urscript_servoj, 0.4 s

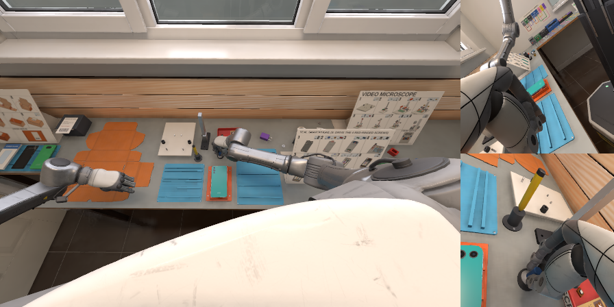R joints 21 27 -52 84 26 -40 15, 580 -111 26, -2 3 -100, 79 62 1, 5, tips 16 38 134, 25 59 135, 8 60 135, -10 35 72. L joints 37 64 -79 76 -36 63 53, 449 302 155, -9 -29 -95, 30 91 -30, 0, tips 23 -48 87, 19 -51 134, 6 -47 80, -11 -44 71. Torso joints 918. Base. Head -18 60. Camera 118 -19 837, 47 -16 -87, -31 -95 0
servoj([0.3637, 0.4657, -0.9130, 1.4658, 0.4587, -0.6936, 0.2568]) # right
rq_move(242) # right
set_thumb([0.016, 0.038, 0.134]) # right
set_index([0.025, 0.059, 0.135]) # right
set_middle([0.008, 0.060, 0.135]) # right
set_ring([-0.010, 0.035, 0.072]) # right
servoj([0.6402, 1.1236, -1.3816, 1.3189, -0.6197, 1.1050, 0.9182]) # left
rq_move(255) # left
set_thumb([0.023, -0.048, 0.087]) # left
set_index([0.019, -0.051, 0.134]) # left
set_middle([0.006, -0.047, 0.080]) # left
set_ring([-0.011, -0.044, 0.071]) # left
set_torso([0.918])
set_base([0.000, 0.000, 0.0000])
set_head([-0.3152, 1.0462])

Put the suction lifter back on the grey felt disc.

servoj([0.3641, 0.4649, -0.9134, 1.4630, 0.4593, -0.6918, 0.2558]) # right
rq_move(235) # right
set_thumb([0.016, 0.037, 0.134]) # right
set_index([0.026, 0.061, 0.135]) # right
set_middle([0.008, 0.062, 0.135]) # right
set_ring([-0.010, 0.036, 0.072]) # right
set_index([0.018, -0.051, 0.134]) # left
set_head([-0.3127, 1.0462])
